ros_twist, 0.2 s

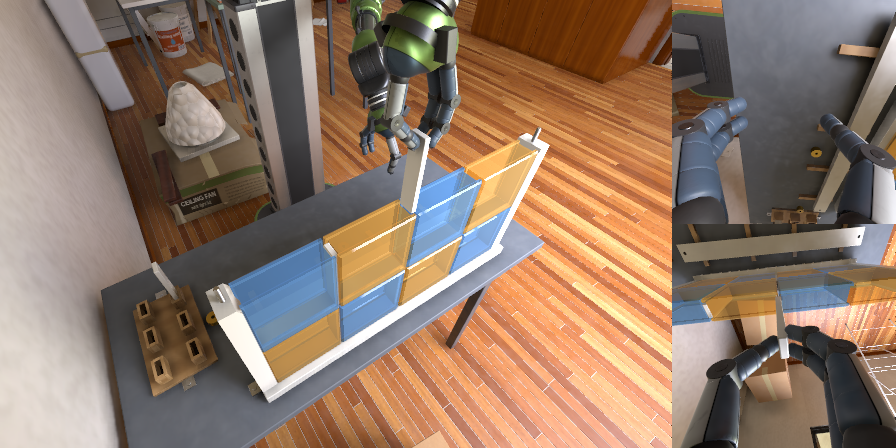R 744 -161 449, 15 6 -99, -1 100 6, 3, tips 0 -11 144, 12 9 146, -12 9 146. L 447 20 152, -3 0 -100, 100 -1 -3, 81, tips 0 50 145, 12 -49 147, -12 -48 146. Base. Camera 1016 -453 706, -58 34 -74, 53 85 -3

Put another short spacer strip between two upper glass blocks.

right_twist: {linear: {x: 0.003, y: -0.003, z: -0.019}, angular: {x: 0.00, y: 0.00, z: 0.00}}
right_gripper: {position: 0.000}
right_thumb: {thumb_x: 0.000, thumb_y: 0.000, thumb_z: 0.000}
right_index: {index_x: 0.000, index_y: 0.000, index_z: 0.000}
right_middle: {middle_x: 0.000, middle_y: 0.000, middle_z: 0.000}
left_twist: {linear: {x: 0.000, y: 0.000, z: 0.000}, angular: {x: 0.00, y: 0.00, z: 0.00}}
left_gripper: {position: 0.082}
left_thumb: {thumb_x: 0.000, thumb_y: 0.000, thumb_z: 0.000}
left_index: {index_x: 0.000, index_y: 0.000, index_z: 0.000}
left_middle: {middle_x: 0.000, middle_y: 0.000, middle_z: 0.000}
cmd_vel: {linear: {x: 0.000, y: 0.000}, angular: {z: 0.00}}
